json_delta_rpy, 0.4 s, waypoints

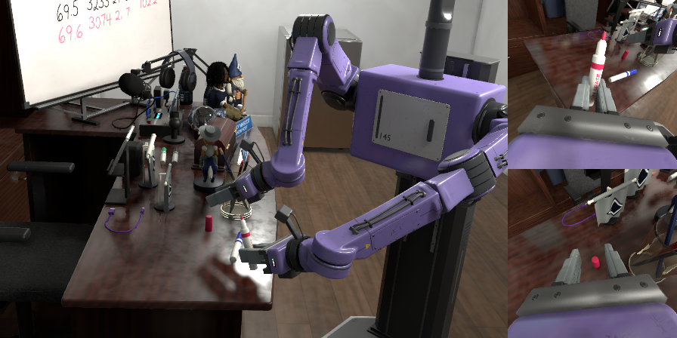R 522 -286 99, 31 -79 -53, -93 -37 1, 45. L 665 -44 94, 2 -93 -37, -100 -3 0, 16. Camera 1464 653 690, -70 -61 -36, -67 74 5

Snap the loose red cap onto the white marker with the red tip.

{"right": {"position": {"x": 7.1, "y": -18.0, "z": -59.3}, "rotation": {"roll": 0.0, "pitch": 0.0, "yaw": 0.1}}, "left": {"position": {"x": 0.3, "y": 0.0, "z": -0.2}, "grip": 0.00}}
